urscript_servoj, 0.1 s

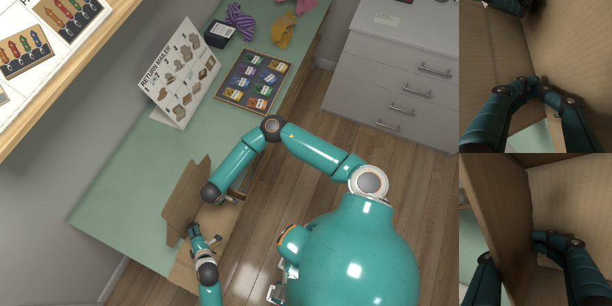R joints 91 37 -92 90 83 -87 -16, 462 -131 863, 3 -32 -95, 2 95 -32, 3, tips 0 -18 145, 12 2 140, -12 4 140. L joints 35 39 -39 115 34 -54 28, 493 49 881, 59 -54 -60, -54 28 -79, 0, tips 0 1 143, 12 -2 146, -12 -2 145. Torso joints 485. Base. Camera 218 178 2032, 23 -37 -90, -90 -43 -5
servoj([1.5964, 0.6401, -1.6074, 1.5710, 1.4405, -1.5246, -0.2759]) # right
rq_move(248) # right
set_thumb([0.000, -0.018, 0.145]) # right
set_index([0.012, 0.002, 0.140]) # right
set_middle([-0.012, 0.004, 0.140]) # right
servoj([0.6079, 0.6810, -0.6778, 2.0110, 0.5873, -0.9469, 0.4856]) # left
rq_move(255) # left
set_thumb([0.000, 0.001, 0.143]) # left
set_index([0.012, -0.002, 0.146]) # left
set_middle([-0.012, -0.002, 0.145]) # left
set_torso([0.485])
set_base([0.000, 0.000, 0.0000])

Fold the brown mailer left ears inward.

servoj([1.5856, 0.6284, -1.6173, 1.5582, 1.4327, -1.5135, -0.2787]) # right
rq_move(255) # right
set_thumb([0.000, 0.007, 0.134]) # right
set_index([0.012, 0.002, 0.141]) # right
set_middle([-0.012, 0.000, 0.140]) # right
servoj([0.6127, 0.6853, -0.6749, 2.0068, 0.5942, -0.9418, 0.4801]) # left
set_thumb([0.000, -0.014, 0.134]) # left
set_index([0.012, 0.011, 0.139]) # left
set_middle([-0.012, 0.008, 0.140]) # left
set_torso([0.484])
set_base([0.000, 0.000, -0.0001])
